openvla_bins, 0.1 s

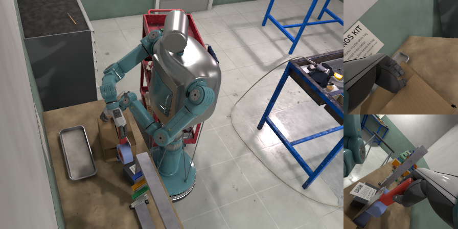R -246 95 1526, -3 78 63, 45 57 -69, 16, tips 16 31 124, 22 61 126, 5 63 125. L -359 26 1810, -13 62 78, 99 -1 17, 14, tips 17 -39 120, 20 -65 123, 4 -71 123. Base. Camera 1526, 11 -67 -73

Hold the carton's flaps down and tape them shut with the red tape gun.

127 127 129 128 128 128 1 128 128 128 128 128 128 128 128 128 128 128 128 128 128 128 98 128 130 129 128 126 129 128 126 128 128 128 128
